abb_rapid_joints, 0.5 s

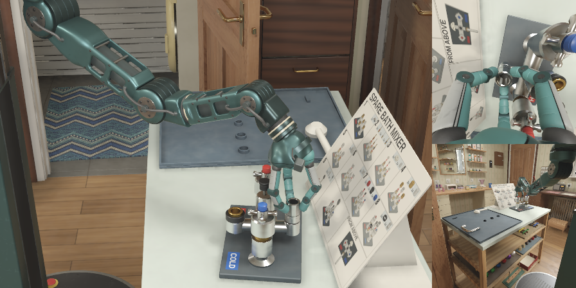R joints 32 56 56 -1 -64 170, 634 -369 112, 7 -19 -98, -90 40 -14, 27, tips 0 -22 153, 19 11 152, -20 12 152. Torso joints 606. Base. Camera 468 -1631 956, 0 88 -48, 100 -1 -1
MoveAbsJ [31.9,56.5,55.8,-0.7,-63.6,169.7], vmax, fine, tool0;
g_MoveTo 27.4;
Set_thumb [0.0,-21.5,152.9];
Set_index [18.5,10.7,152.0];
Set_middle [-20.0,11.6,152.5];
Set_torso [605.6];
Set_base [0.0,0.0,0.0];

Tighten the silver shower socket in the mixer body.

MoveAbsJ [35.1,60.2,48.9,19.7,-69.2,136.3], vmax, fine, tool0;
g_MoveTo 35.5;
Set_thumb [0.0,-26.7,152.0];
Set_index [21.6,12.3,152.1];
Set_middle [-22.2,13.2,151.4];
